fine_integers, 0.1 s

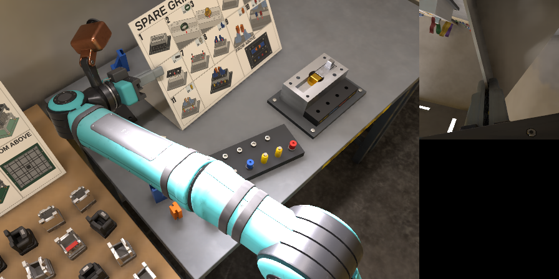R 894 -234 153, -21 -97 -12, 86 -12 -50, 3. Camera 428 200 823, 32 -44 -84, -81 -59 0
89408,-23403,15344,11887,16295,-16354,264

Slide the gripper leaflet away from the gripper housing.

89068,-25571,15344,11924,16243,-16315,0
